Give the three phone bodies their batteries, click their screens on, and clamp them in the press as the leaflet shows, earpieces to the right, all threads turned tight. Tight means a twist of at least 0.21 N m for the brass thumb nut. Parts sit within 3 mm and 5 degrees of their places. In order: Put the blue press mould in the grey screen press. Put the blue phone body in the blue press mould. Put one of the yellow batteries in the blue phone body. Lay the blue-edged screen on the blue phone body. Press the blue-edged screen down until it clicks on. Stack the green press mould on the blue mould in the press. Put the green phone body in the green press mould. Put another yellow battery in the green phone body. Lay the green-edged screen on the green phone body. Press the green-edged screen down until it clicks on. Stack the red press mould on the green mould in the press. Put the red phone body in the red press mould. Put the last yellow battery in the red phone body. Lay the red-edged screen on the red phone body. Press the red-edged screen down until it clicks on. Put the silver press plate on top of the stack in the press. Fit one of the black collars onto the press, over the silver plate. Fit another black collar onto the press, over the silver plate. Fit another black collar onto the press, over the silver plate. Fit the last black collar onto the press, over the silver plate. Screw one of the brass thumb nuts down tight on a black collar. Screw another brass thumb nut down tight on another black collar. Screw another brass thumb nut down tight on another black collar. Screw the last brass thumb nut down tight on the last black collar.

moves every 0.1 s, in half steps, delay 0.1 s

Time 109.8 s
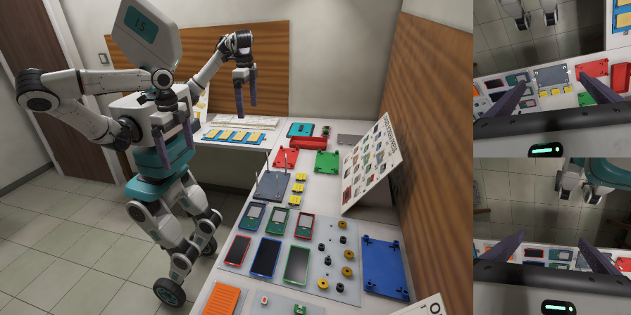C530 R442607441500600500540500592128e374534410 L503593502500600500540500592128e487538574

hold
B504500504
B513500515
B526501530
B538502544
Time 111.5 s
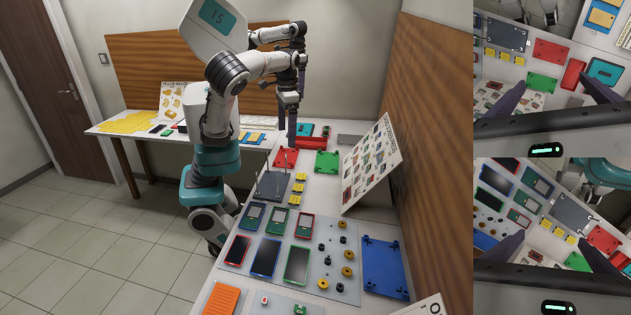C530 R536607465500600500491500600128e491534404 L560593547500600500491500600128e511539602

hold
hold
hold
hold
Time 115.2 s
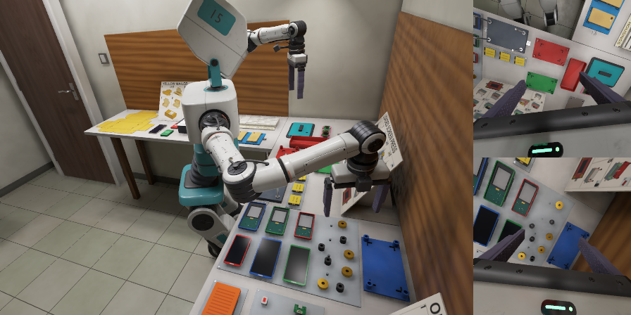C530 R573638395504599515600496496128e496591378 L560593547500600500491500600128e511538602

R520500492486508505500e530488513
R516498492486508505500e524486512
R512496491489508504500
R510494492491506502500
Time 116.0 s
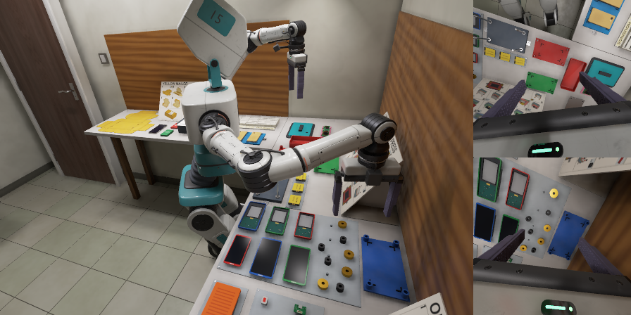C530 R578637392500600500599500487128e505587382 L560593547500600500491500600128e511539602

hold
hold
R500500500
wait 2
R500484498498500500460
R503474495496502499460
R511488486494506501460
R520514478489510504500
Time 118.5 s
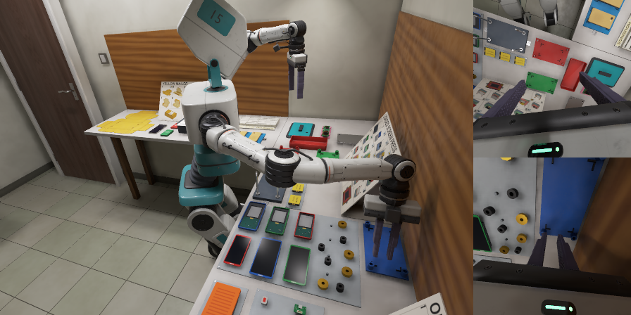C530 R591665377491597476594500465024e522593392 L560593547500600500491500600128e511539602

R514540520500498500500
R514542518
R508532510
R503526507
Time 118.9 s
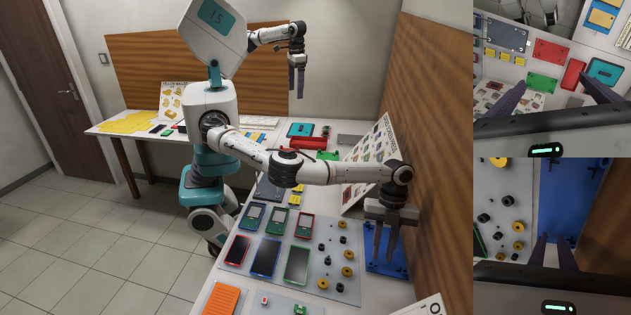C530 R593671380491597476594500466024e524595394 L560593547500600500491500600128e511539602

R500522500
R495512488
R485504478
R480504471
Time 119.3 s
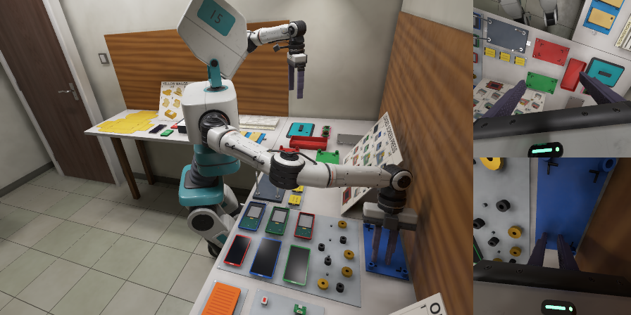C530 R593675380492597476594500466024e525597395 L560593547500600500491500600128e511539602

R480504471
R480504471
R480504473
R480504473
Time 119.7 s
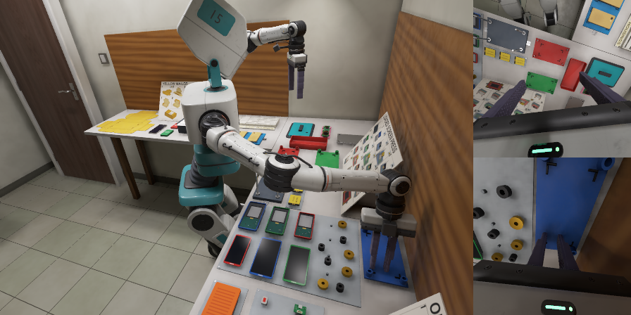C530 R589675374492597476594500466024e521597391 L560593547500600500491500600128e511539602

R483502475500500500525
R493492488
R507480504500500500540
R521476517498500500540
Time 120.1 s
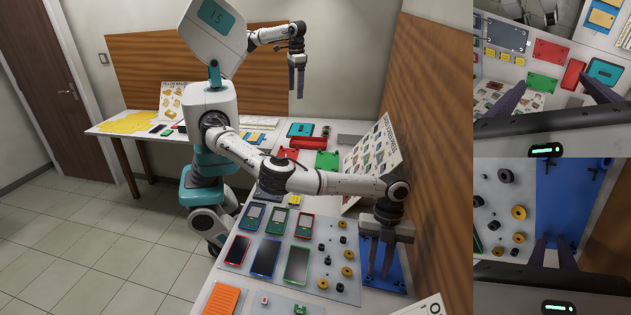C530 R586675370492597476594500466024e518596389 L560593546500600500491500600128e511539602

R526484522498500501540
R519494517500500502540
R507498506500500500539
hold
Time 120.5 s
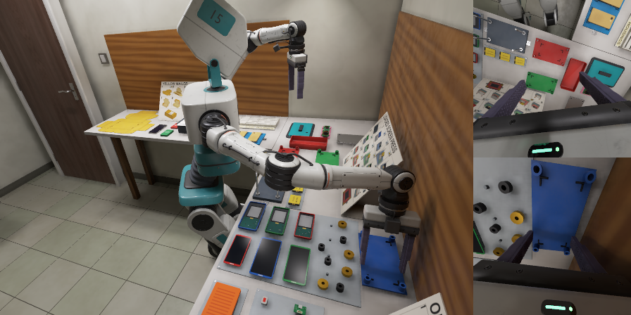C530 R590671373491597476594500466100e522595392 L560593547500600500491500600128e511539602

hold
R505510505500496500500
R507520512500494500500
R506526510
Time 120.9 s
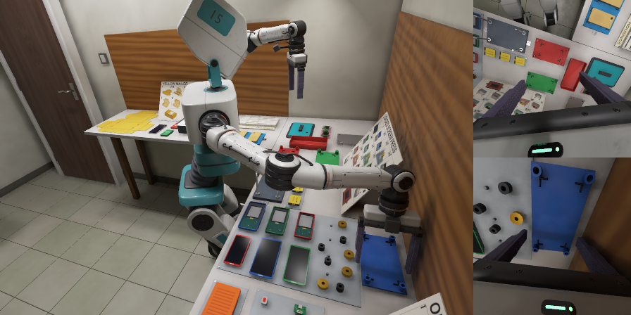C530 R590671373492597476594500466118e522596392 L560593547500600500491500600128e511539602

R501526504
R500516500
hold
hold
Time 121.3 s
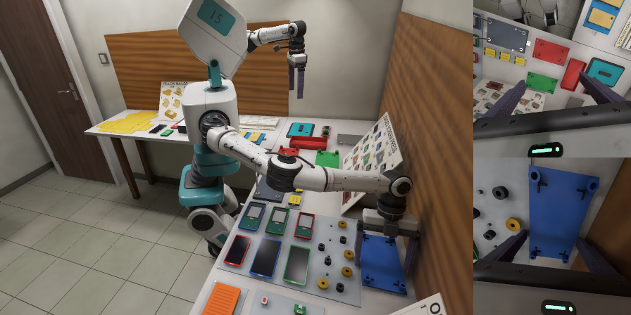C530 R591677375492597475595500468118e523597393 L560593547500600500491500600128e511539602

hold
R500500500500500500477
hold
hold
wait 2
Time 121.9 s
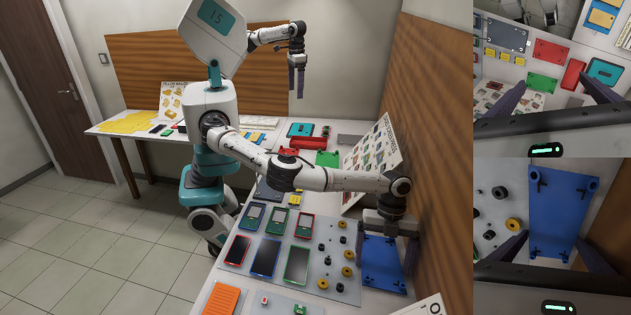C530 R591677375492597475595500468109e523597393 L560593547500600500491500600128e511539602

hold
R500486500
R500462500
R495436503
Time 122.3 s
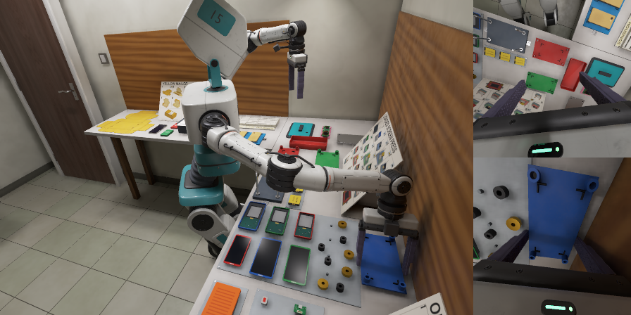C530 R591675375492597475595500468109e523597393 L560593546500600500491500600128e511539602

R488416505500498500500
R472408512500494500500
R456412520502492500500
R446418528502490500500
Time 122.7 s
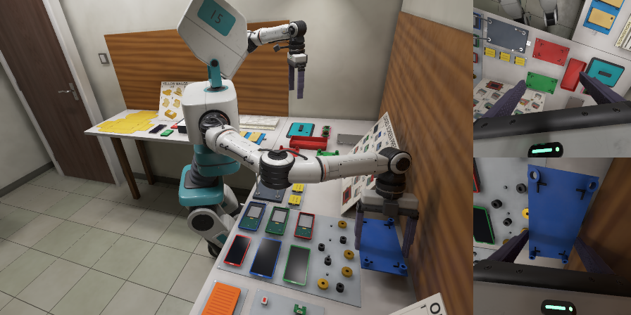C530 R587657377494597475596499471109e518591389 L560593547500600500491500600128e511539602

R442422536501490502500
R445430549501488502500
R453442567501488502500
R462460583500488502500
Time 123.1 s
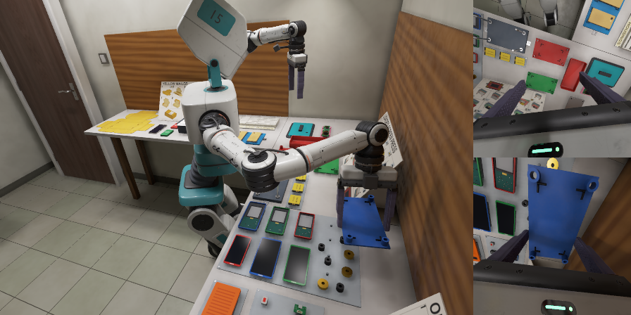C530 R575641386496597475598499480109e507588383 L560593547500600500491500600128e511539602

R474478594500488502500e511486507
R482492603501488502500
R485498605503490503500
R485500605502490500500
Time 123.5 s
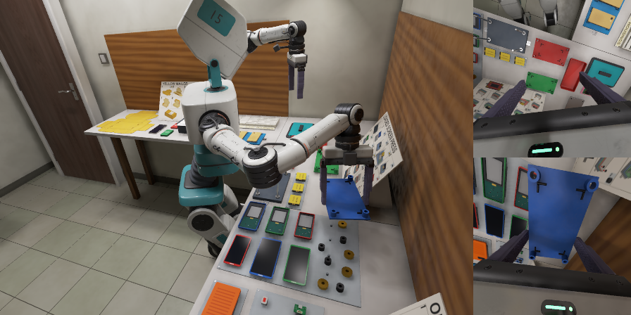C530 R570637406498596474599499489109e508586384 L560593547500600500491500600128e511539602

R487500606502490500500
R487502606502488500500e544480531
R487502606501488502500e547464538
R485498605502490500500e547460544
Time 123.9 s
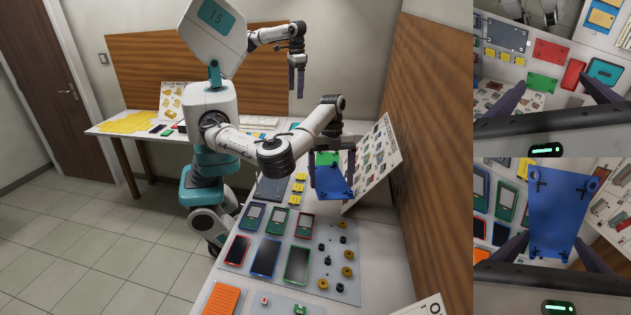C530 R567637429500596474600499497109e517583389 L560593546500600500491500600128e511539602

R486498604502490500500e546456550
R487500600502488500500e546460556
R489500600502488500500
R489500588502492500500
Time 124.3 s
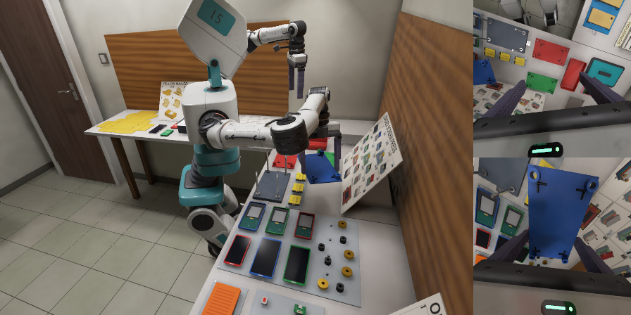C530 R564637451502596474600500505109e528574400 L560593547500600500491500600128e511539602

R491500566502494500500
R495500540502496500500
R498500518
hold
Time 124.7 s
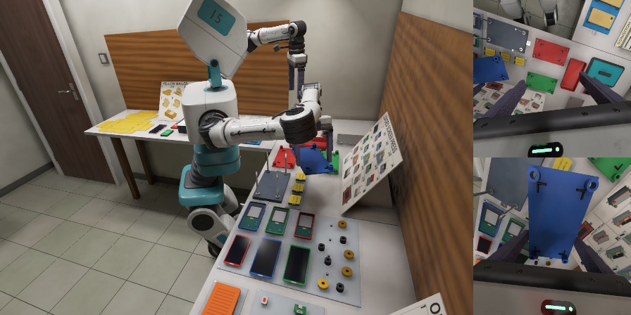C530 R562637464502597474600500509109e535572410 L560593547500600500491500600128e511539602

R500498500
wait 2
B499500499
B496500491
B491500478
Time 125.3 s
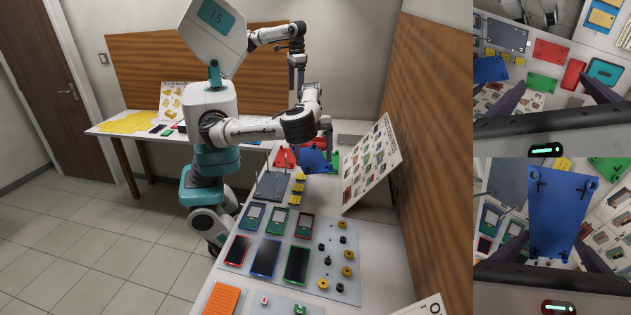C530 R562637464502597474600500509109e535572410 L560593546500600500491500600128e511539602

R498498498 B484501462
L499498496 B478501448
R496498497 B474501438
B472502433
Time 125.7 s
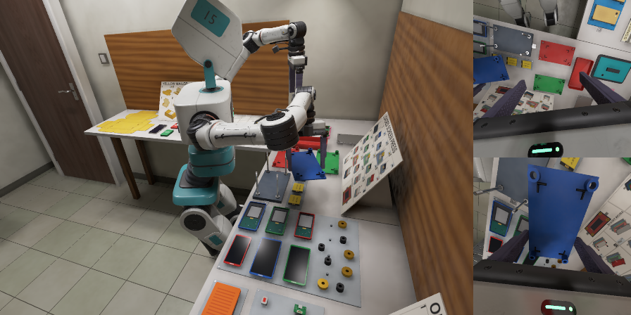C530 R550637452499597474600500498109e518572402 L557593535500600500501500600128e514539596

B472502431
B473502432
B475501438
B478501448
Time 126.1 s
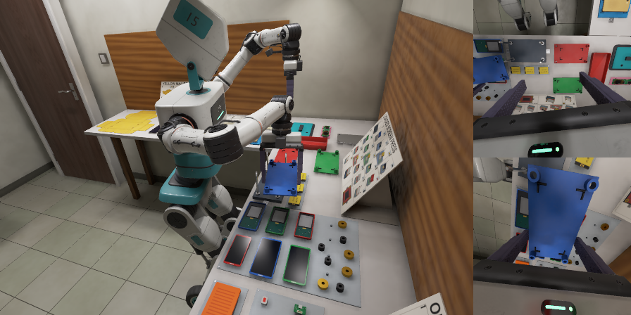C530 R523637434494597475598500478109e481572391 L547593513500600500522500598128e518539581

B483501460
B490501475
R504500501 L502502502
R504500501 L503502503
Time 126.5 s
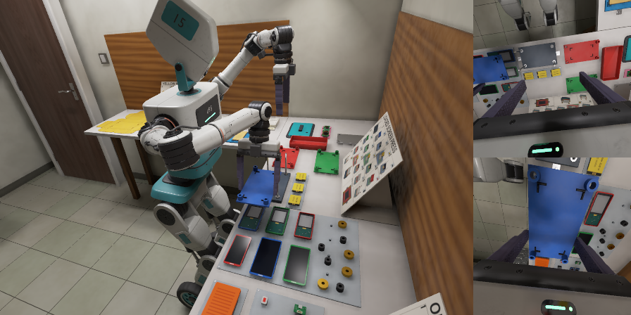C530 R505637426492597476594500466109e458572389 L538593502500600500534500594128e519539573

hold
hold
hold
hold
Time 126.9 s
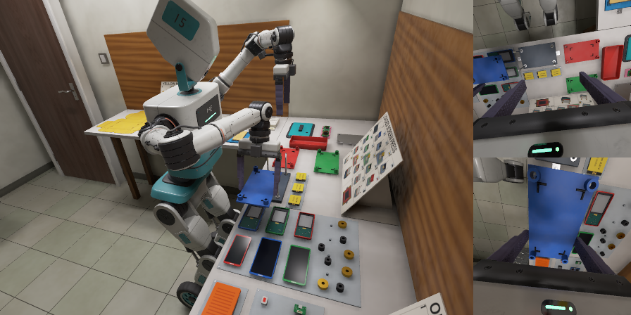C530 R506637426491597476594500466109e459572389 L539593502500600500534500594128e519539573

hold
hold
L497500497498500500500
L494504491495502503500
L488506484491502506500
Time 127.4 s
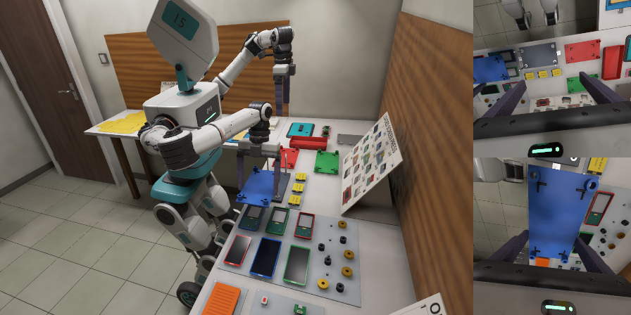C530 R506637426491597476594500466109e459572389 L539593502500600499534501594128e519539574

L484508475488504509500e503504503
L478508464482504512500e503502503
L470508455479504515500e506506507
L465504448473504518500e508510509
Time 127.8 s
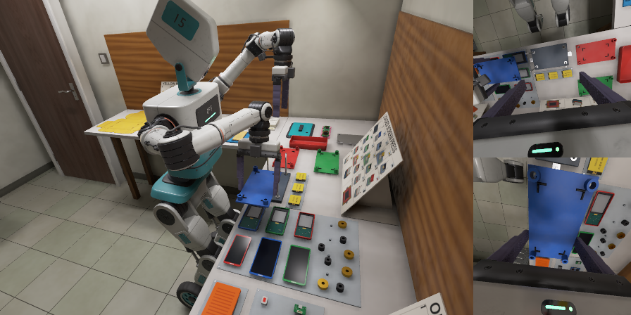C530 R506637426491597476594500466109e459572389 L534595495492599488536514592128e520540574

L461500441468504523500e509514512
L460492435464502524500e511516514
L459484431461498527500e512518516
L458474427457496530500e512518518
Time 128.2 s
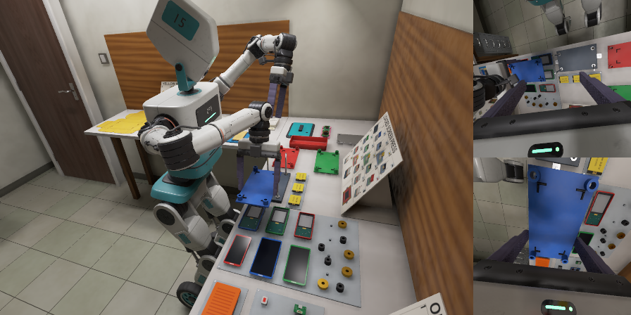C530 R506637426491597476594500466109e459572389 L526594482476591465534542585128e522543577

L463462424455492530500e512520520
L472450424454486532500e512522520
L485438428452480535500e513526522
L502430432451476537500e511526524
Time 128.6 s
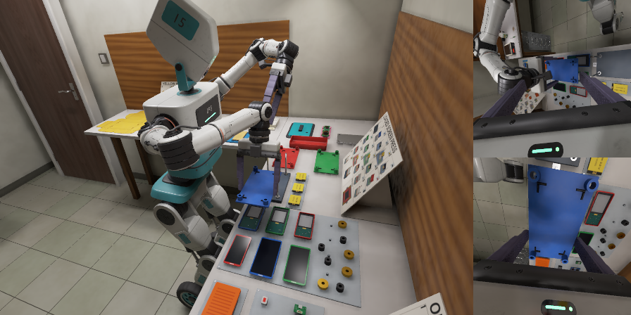C530 R506637426491597476594500466109e459572389 L519585465461566436514573567128e524547580

L524426438451470537500e511526524
L546428445455462538500e511528524
L569434457459456539500e511530524
L588446469466450540500e511528522
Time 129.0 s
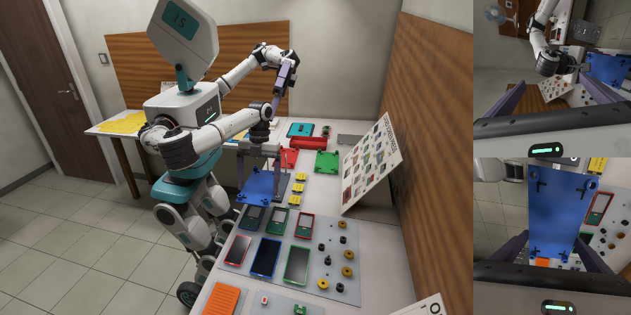C530 R506637426491597476594500466109e459572389 L525570452468529410478590537128e527552585

L603466482474446540500e508528521
L611490495480444541500e508526517
L616518506488442541500
L617546520498442539500
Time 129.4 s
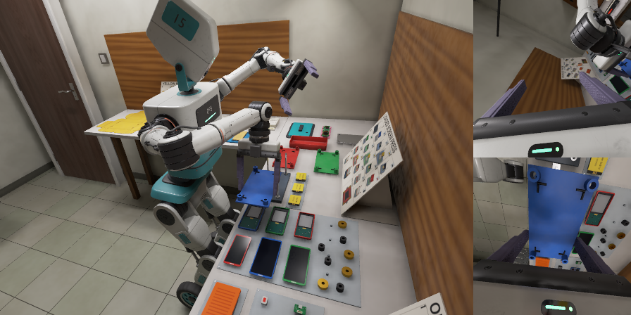C530 R506637426491597476594500466109e459572389 L545564449497507400446584508128e528558589

L611572534506442540500e506520511
L603598550515442540500e506522511
L586620570521442543500e504520511
L576628588524442546500e503520514
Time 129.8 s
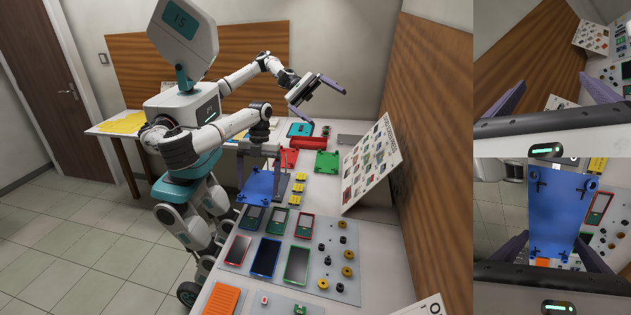C530 R506637426491597476594500466109e459572389 L571582458540520411424561479128e530563592

L575624613523440550500e500522520
L581612640514432556500e496528531
L588592674501418563500e491534545
L590574704486404568500e485538554
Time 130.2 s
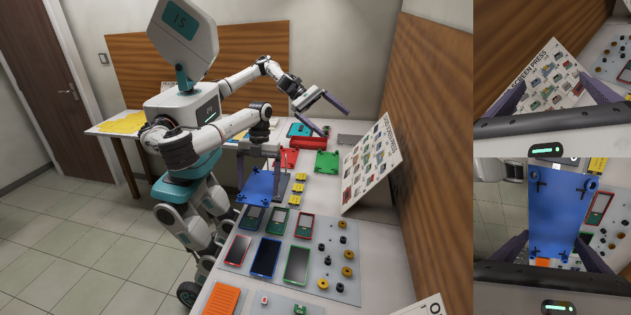C530 R506637426491597476594500466109e459572389 L586605480561547436421538453128e530568597

L578564725474394569500e476540562
L553560732471390565500e471540563
L521560726472392561500e468540560
L489556711475398556500e463534557
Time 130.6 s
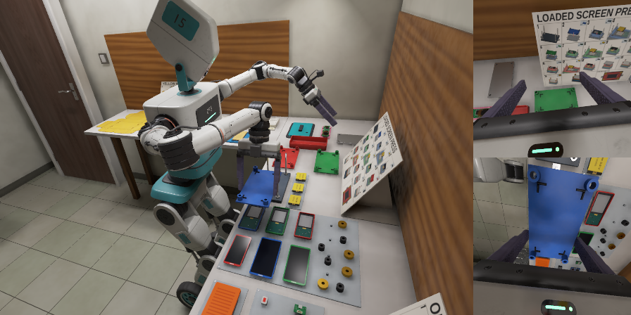C530 R506637426491597476594500466109e459572389 L601621527563574475469494405128e525578611

L465550691478404550500e463528549
L448542668481410545500e464524542
L439534646484420542500e463518538
L435526626488430539500e464516534
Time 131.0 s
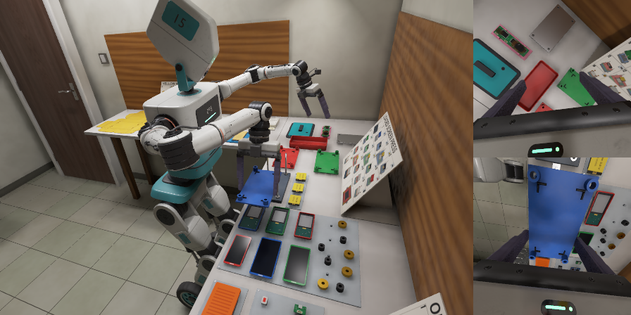C530 R506637426491597476594500466109e459572389 L594632568539592497544479413128e516584622

L433516606491438535500e467514529
L437510587492446528500e470512525
L445506571495454524500
L452504555496464521500
